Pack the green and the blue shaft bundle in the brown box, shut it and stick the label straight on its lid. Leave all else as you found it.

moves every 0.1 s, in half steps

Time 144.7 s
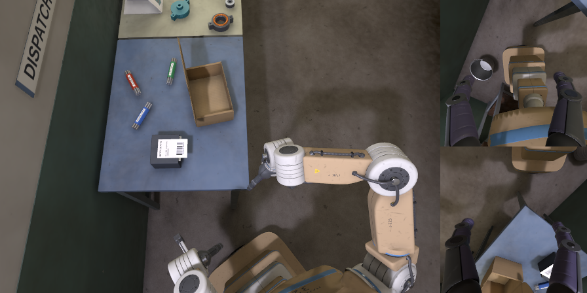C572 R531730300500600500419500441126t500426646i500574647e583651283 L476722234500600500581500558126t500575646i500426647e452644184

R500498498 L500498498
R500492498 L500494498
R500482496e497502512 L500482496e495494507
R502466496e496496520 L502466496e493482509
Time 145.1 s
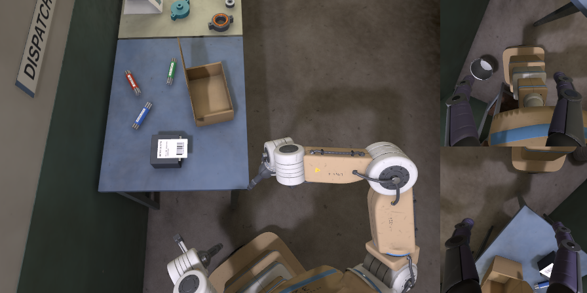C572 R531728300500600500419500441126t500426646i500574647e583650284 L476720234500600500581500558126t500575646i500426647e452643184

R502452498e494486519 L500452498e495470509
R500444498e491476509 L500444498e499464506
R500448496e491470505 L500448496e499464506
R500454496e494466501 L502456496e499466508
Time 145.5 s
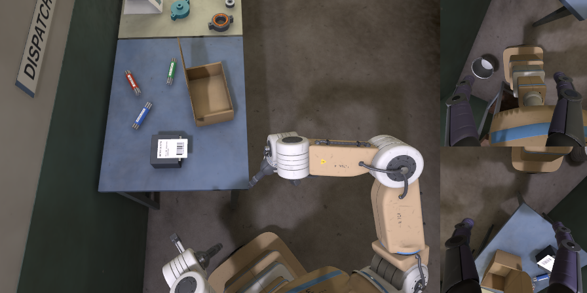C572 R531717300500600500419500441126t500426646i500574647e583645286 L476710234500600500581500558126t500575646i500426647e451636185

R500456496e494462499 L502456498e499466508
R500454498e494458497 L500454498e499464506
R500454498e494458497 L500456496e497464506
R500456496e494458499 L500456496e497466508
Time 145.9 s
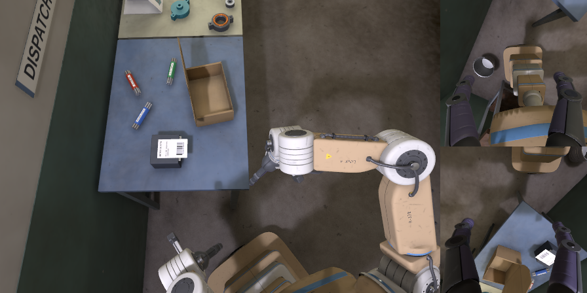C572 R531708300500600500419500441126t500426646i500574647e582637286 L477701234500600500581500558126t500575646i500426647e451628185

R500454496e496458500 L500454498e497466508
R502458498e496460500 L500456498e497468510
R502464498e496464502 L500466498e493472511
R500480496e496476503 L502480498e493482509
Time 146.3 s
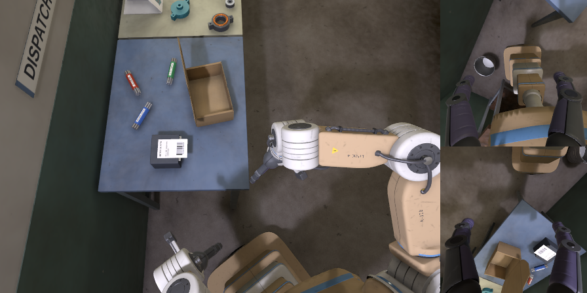C572 R531701300500600500419500441126t500426646i500574647e582628286 L476693234500600500581500558126t500575646i500426647e450621187

L500492496e497494506
hold
hold
hold
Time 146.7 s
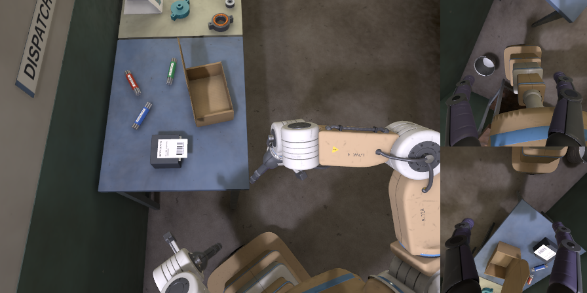C572 R531701300500600500419500441126t500426646i500574647e582627286 L476693234500600500581500558126t500575646i500426647e449621187

hold
R523500507502496502500t500512500i500488500e522496505 L494500499504492497500t500488500i500512500e489500491
R546504520503494504500e550490506 L488506501509482493500e476500479
R567506528505490507500t500511500i500489500e574486505 L482510502513472492500t500489500i500511500e468502468
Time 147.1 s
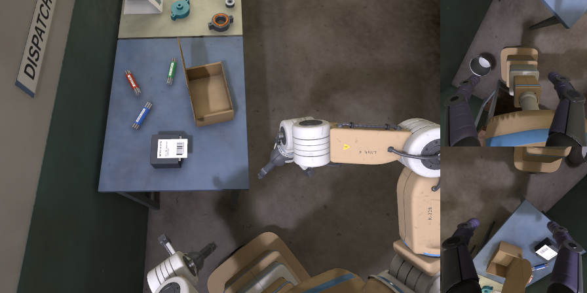C572 R537702303498600501421499439110t500436646i500563647e588626287 L475694235503600504576495565110t500564646i500437647e447620185

R582508536505488507500t500507499i500490499e585484498 L480512502516468488500t500493499i500510499e462504461
R588510539505486507500t500506500i500489500e589496501 L477514503514466486500t500494500i500511500e459510459
R590510539507486507500t500506500i500489500e588510503 L475514503514464484500t500494500i500511500e456520464
R592512541507486505500t500506500i500488500 L473516503514464484500t500494500i500512500
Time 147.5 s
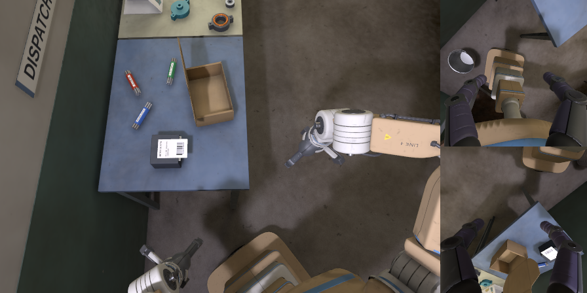C572 R555704312492600505427498431091t500444646i500551647e608625287 L470697236511598516556481581092t500556646i500448647e438622177

R590510539508486503500t500507500i500489500 L475514503514466482500t500493500i500512500
R588514537506484501500t500507500i500496500 L475514503512466481500t500493500i500512500
R586518535506484497500t500508500i500496500 L476514501510466481500t500492500i500512500
R569522527505488495500t500508500 L480512500508472483500t500492500i500512500
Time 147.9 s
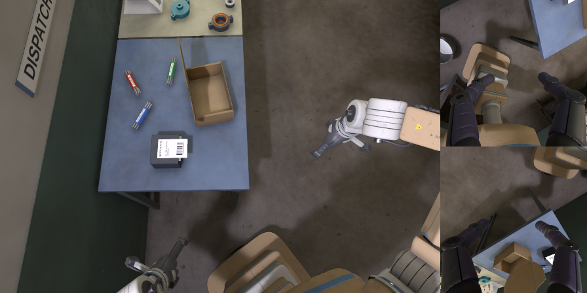C572 R573708320491599508435500424075t500453646i500544647e624631287 L465701238518595527532468589069t500548646i500462647e429630170

R548522516503492494500t500499500i500494500 L484508500508480487500t500492500i500512500
R525514507500494496500t500507499i500481497 L490504499505488493500t500492500i500512500
Rt500502500i500500499 Lt500491500i500511500
Ri500504500 Lt500488500i500506500
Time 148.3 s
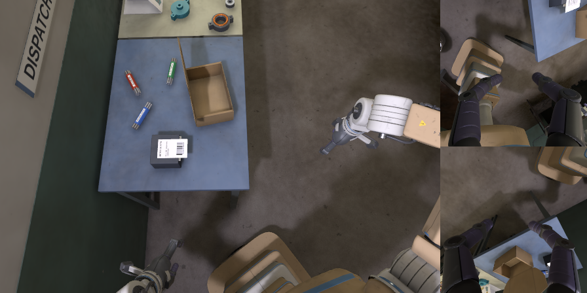C572 R577711322493599508438502421060t500458646i500534646e627633287 L463702238521593531523465591045t500537646i500475647e425633166

R500496496 Lt500488500i500504500
Lt500488500
Lt500497499i500507498
L500496496t500491497i500517494
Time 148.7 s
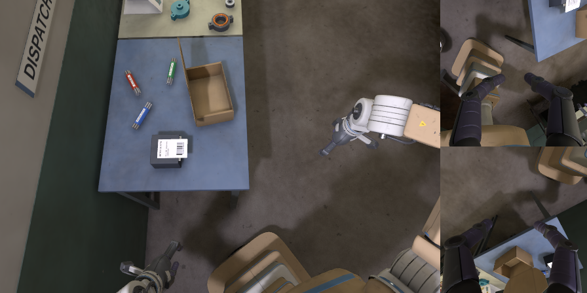C572 R577711322493599508438502421068t500457646i500542647e627633287 L464702238521593531524465591029t500526646i500480646e425633166

R498494496 Lt500497499i500504499
L501496494t500491498i500508497
R501494494 Lt500501502i500490503
hold
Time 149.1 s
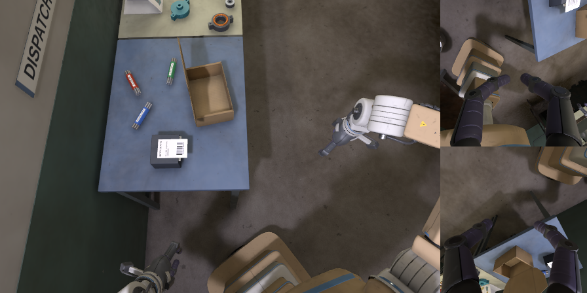C572 R577711322493599508438502421068t500457646i500542647e627633287 L464701238521593531524465591019t500520645i500485645e425633166

hold
hold
B500496503
B499492508
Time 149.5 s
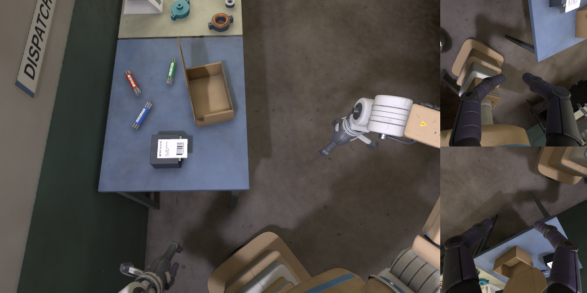C572 R577711322493599508439502421068t500457646i500542647e627633287 L464701237521593531523464591028t500523646i500478646e426633166

B499487513
B499481518
B499476523
R502498500 B499471528
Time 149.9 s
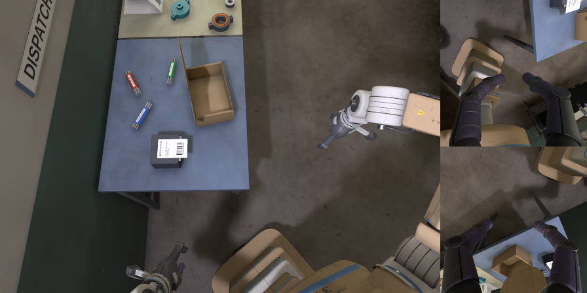C572 R576711328493599508443502418068t500457646i500542647e628633295 L468701237519593532518464592028t500523646i500478646e433633164

B499467532
B499462536
B498459539
B498454544
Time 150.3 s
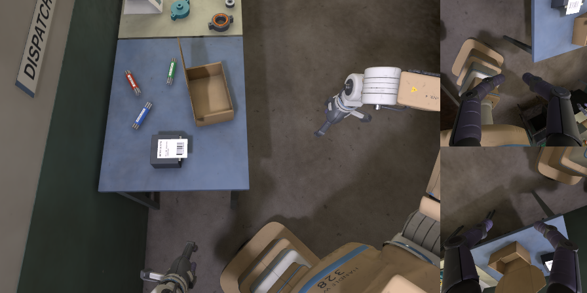C572 R574711340492599507452502412068t500457646i500542647e629633311 L476701238515593534508465593028t500523646i500478646e448633161

B499449549
B499446552
B499443555
B499439558
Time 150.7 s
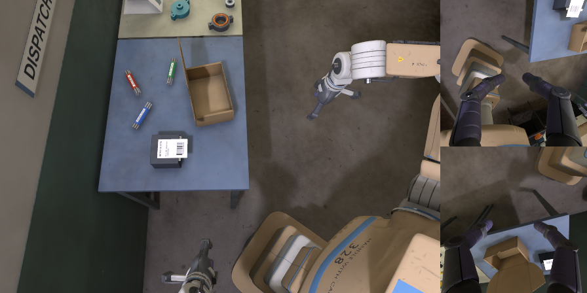C572 R568711356491599505466502406068t500457646i500542647e627633335 L487701240510593536493464593028t500523646i500478646e470633160

B499437560
B499436561
B499433564
B500430567
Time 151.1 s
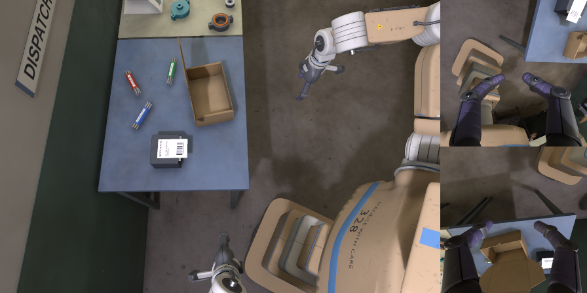C572 R558711373490599504484502401068t500457646i500542647e620633364 L499701244503593537477464590028t500523646i500478646e497633163

B500430568
B500429568
B499427570
B499428569
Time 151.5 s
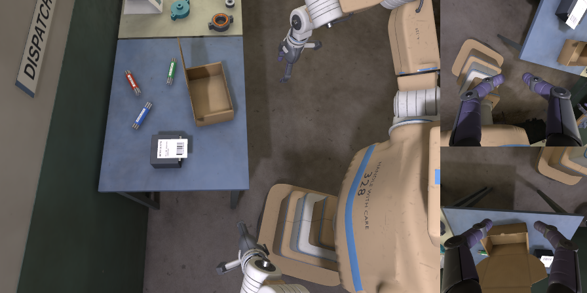C572 R543711390490599501504502400068t500457646i500542647e606633393 L512701252496593537459465584028t500523646i500478646e526633172

B500428569
B500427570
B500427570
B499430567
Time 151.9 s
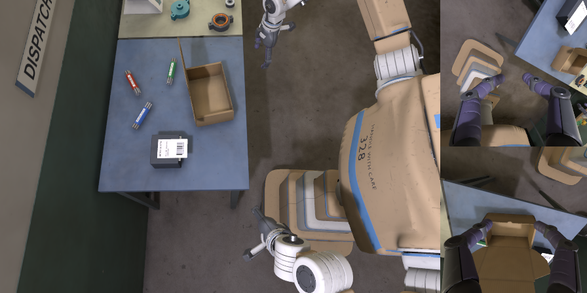C572 R526711404489599499524502403068t500457646i500542647e586633419 L522701263488593535443465574028t500523646i500478646e553633186

B499431566
B499432565
B499436561
B499437560
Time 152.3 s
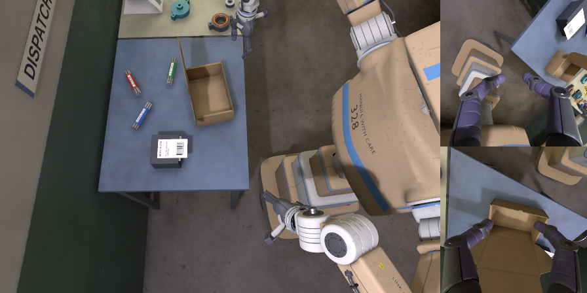C572 R508711413490599497542502409068t500457646i500542647e564633439 L530701274482593533430465562028t500523646i500478646e574633204

B499441557
B499443555
B499448550
B499450548
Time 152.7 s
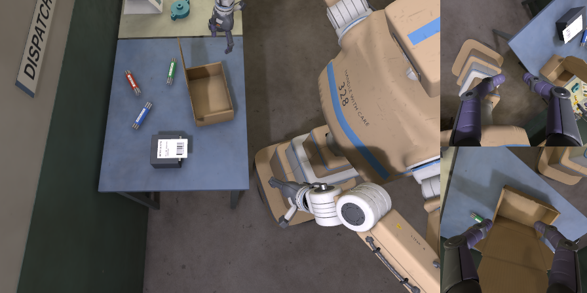C572 R491711418490599496555502417068t500457646i500542647e542633452 L535701283477593529421465551028t500523646i500478646e590633222

B499454544
B499459540
B499463536
B499467531
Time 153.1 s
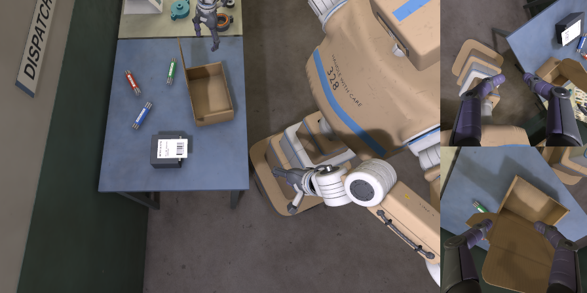C572 R479711420491599495564502423068t500457646i500542647e525633460 L538701291474593527416465542028t500523646i500478646e600633237

B499472526
B499478521
B499482517
B499487512
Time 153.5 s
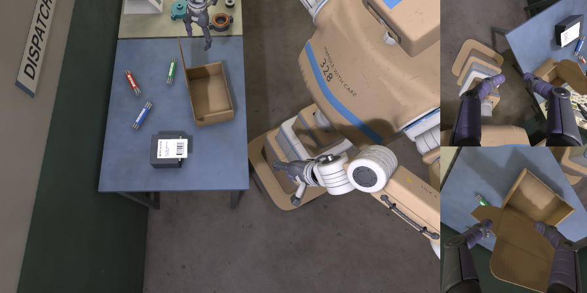C572 R472711420491599494569502427068t500457646i500542647e515633464 L539701295472593525414465537028t500523646i500478646e604633246

B499492508
hold
hold
B500499501
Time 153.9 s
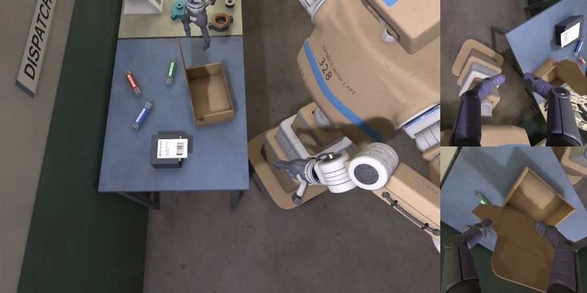C572 R472711420491599494569502428068t500457646i500542647e513633465 L539701296472593525414465536028t500523646i500478646e605633248

B500497503
B500496504
B500495505
B500494505
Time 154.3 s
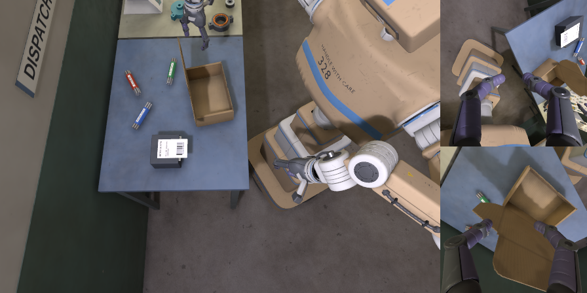C572 R470711420491599494570502429068t500457646i500542647e511633465 L539701297472593524413465535028t500523646i500478646e605633250

B500493506
B499493507
B499492508
B499491509
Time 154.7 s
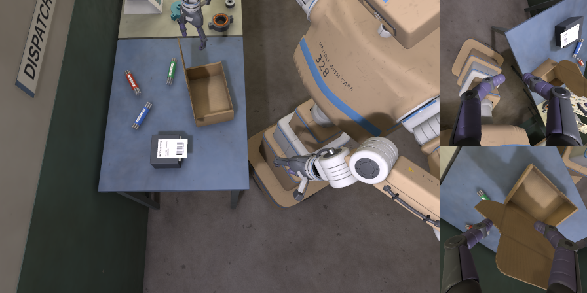C572 R468711420491599494572502430068t500457646i500542647e508633466 L539701298471593524412465533028t500523646i500478646e607633253

B500490509
R502498500 B500490510
B500490510
B499489511
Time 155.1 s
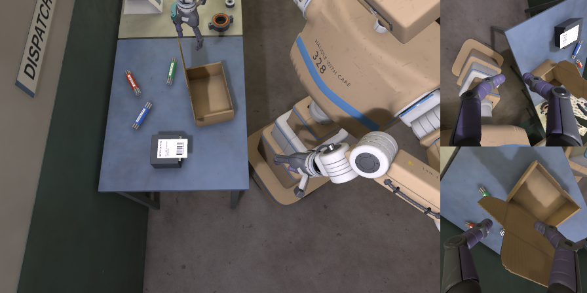C572 R464711420491599494574502432068t500457646i500542647e504633467 L539701300471593523412465530028t500523646i500478646e608633256

B499488511
B499489511
B499489511
B499489510
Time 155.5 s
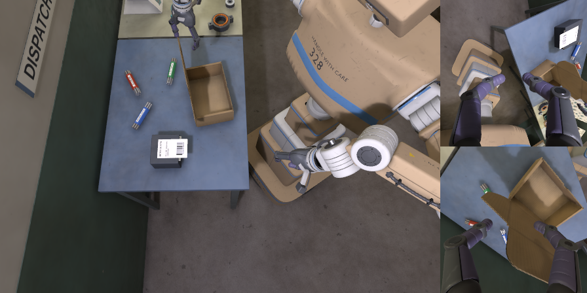C572 R461711420492599493576502435068t500457646i500542647e499633468 L540701303470593522411465527028t500523646i500478646e610633261

B500489510
B500490510
B499490510
B499490509
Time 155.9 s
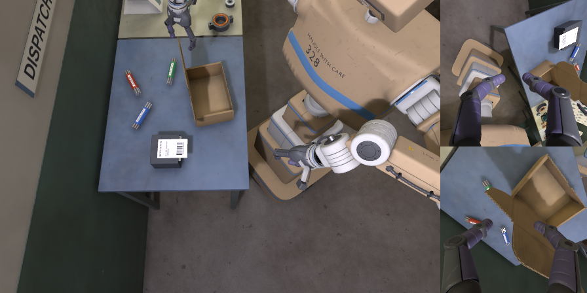C572 R458711420492599493578502437068t500457646i500542647e494633469 L540701305469593521410465525028t500523646i500478646e611633265

B500491508
B500492508
B499493507
B499494506
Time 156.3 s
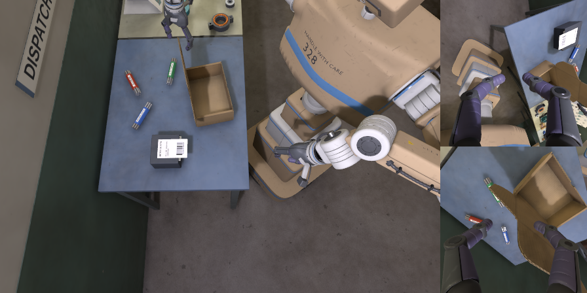C572 R455711420492599493579502439068t500457646i500542647e490633469 L540701306469593521409465523028t500523646i500478646e612633268

B500495505
B500495505
B500496504
L502498500
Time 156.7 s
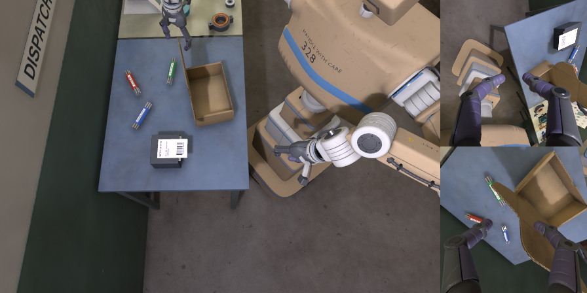C572 R454711419492599493580502440068t500457646i500542647e488633470 L540701307469593520409465522028t500523646i500478646e613633270

B500499501
hold
hold
B500499500
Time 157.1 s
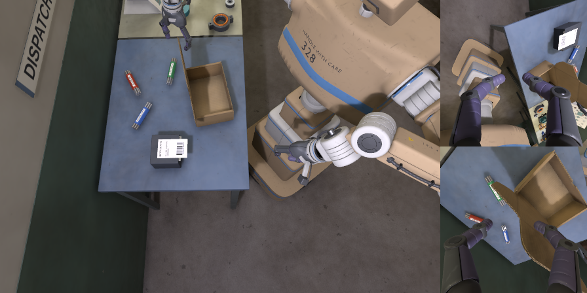C572 R454711419492599493580502440068t500457646i500542647e488633470 L540701307469593520409465522028t500523646i500478646e613633271

B500499501
B500498502
hold
B500498502
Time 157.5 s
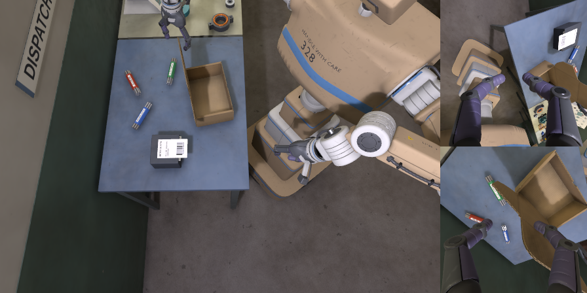C572 R453711419492599493580502440068t500457646i500542647e487633470 L540701308469593520409465521028t500523646i500478646e613633271

B500497502
B499497503
B499497503
B500497504
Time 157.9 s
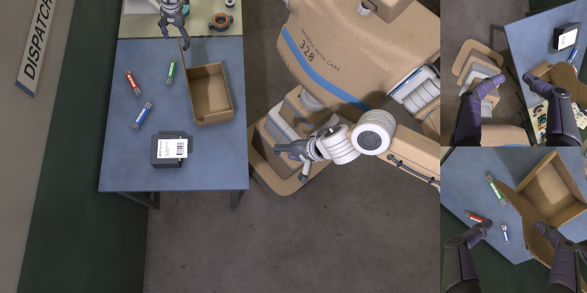C572 R453711419492599493581502441068t500457646i500542647e486633470 L540701308468593520409465521028t500523646i500478646e613633272

B500496504
B500496504
B500495504
B500495504
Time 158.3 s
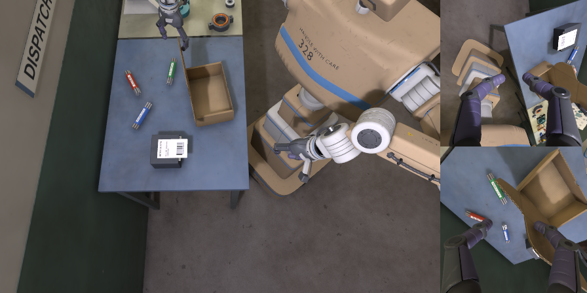C572 R451711419492599493581502442068t500457646i500542647e484633470 L540701309468593519409465519028t500523646i500478646e613633274

B499495505
B499495505
B500495505
B500495505
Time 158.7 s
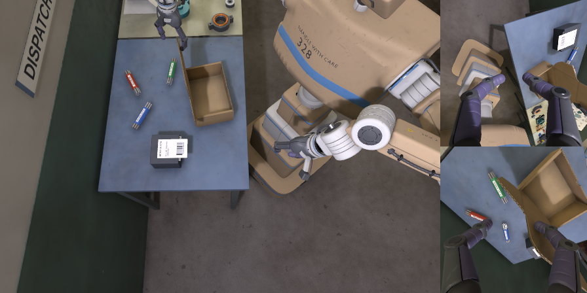C572 R450711419492599492582502443069t500457646i500542647e482633471 L540701310468593519408465518028t500523646i500478646e614633276

B500495505
B500494505
B500494505
B499494506
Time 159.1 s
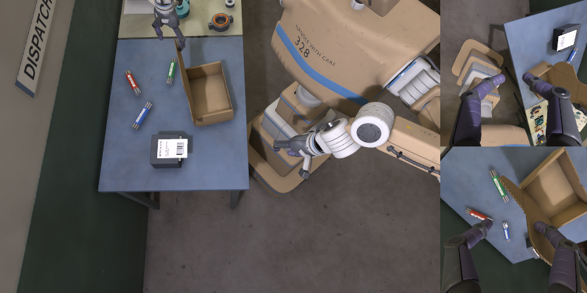C572 R448711418492599492583502444069t500457646i500542647e479633471 L540701311468593518408465517028t500523646i500478646e614633278

B499494506
B500495505
B500495505
B499494505
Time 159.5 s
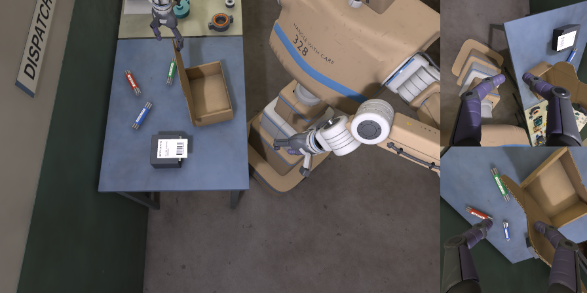C572 R446711418493599492584502445069t500457646i500542647e477633471 L540701312467593518408465515028t500523646i500478646e615633281

B499494506
B500495505
B500495505
B500495505
